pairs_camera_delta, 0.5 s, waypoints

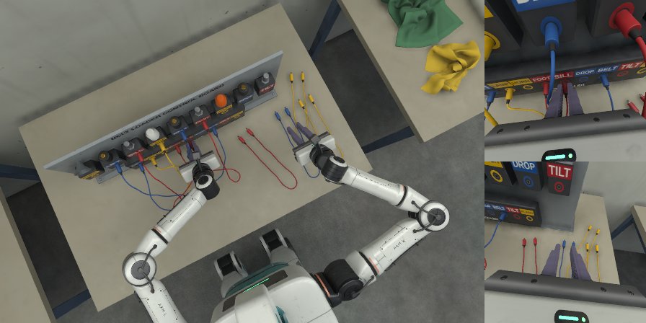R 187 -117 1152, -32 -54 78, 89 -45 6, 25. L -190 -58 1211, -32 -54 78, 89 -45 6, 12. Base. Camera 1284, 0 -12 -99

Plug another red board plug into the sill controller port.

R: position x=+0 y=+0 z=+1 | L: position x=-7 y=-11 z=+1 rotation rx=+0.3 ry=-0.2 rz=+0.0 grip=-12 | base forward=+0 left=+0 turn_left=+0.0
